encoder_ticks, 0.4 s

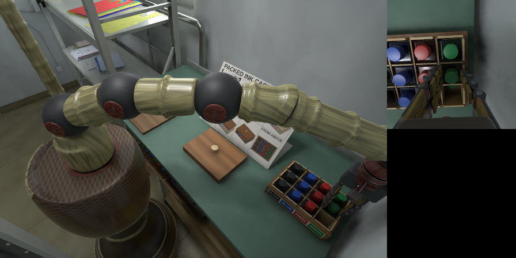R joints 32 64 9 35 0 72 -51, 742 -446 81, -1 0 -100, 33 -94 0, 38. Torso joints 258. Base. Camera 231 -543 715, 23 66 -72, 94 -35 -2
2414,2782,2146,2444,2048,2868,1463,38,258,0,0,2048

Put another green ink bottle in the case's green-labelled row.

2403,2670,2195,2542,2046,2831,1464,38,258,0,0,2048
